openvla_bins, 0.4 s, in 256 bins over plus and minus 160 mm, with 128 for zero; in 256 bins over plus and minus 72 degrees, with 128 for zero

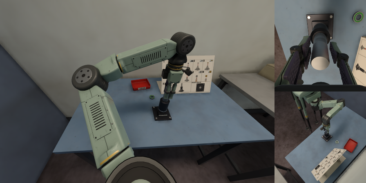R 165 6 503, 0 75 66, -1 -66 75, 41. Base. Camera 1329, 0 -75 -66

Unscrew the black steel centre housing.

128 131 131 128 197 188 86 128 128 128
